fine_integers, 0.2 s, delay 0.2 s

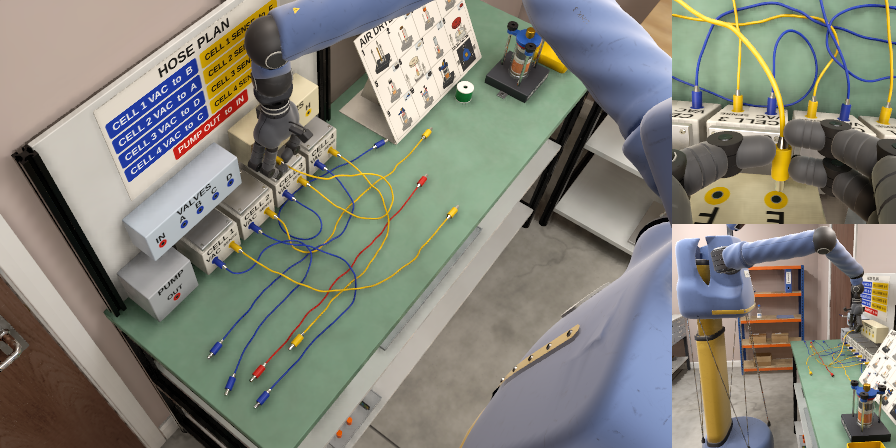R 844 -116 178, 0 0 -100, -12 99 -1, 7, tips 0 -18 158, 15 9 160, -15 14 160. Base. Camera 115 464 1319, 39 -40 -83, -72 -70 0
84365,-11555,17798,-1960,31325,-77,694,0,-1781,15838,1517,900,16022,-1517,1427,15985,0,0,0

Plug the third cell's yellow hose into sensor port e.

85028,-11678,17849,-1817,31332,-56,0,0,-931,15438,1517,150,15622,-1517,627,15685,0,-5,-4
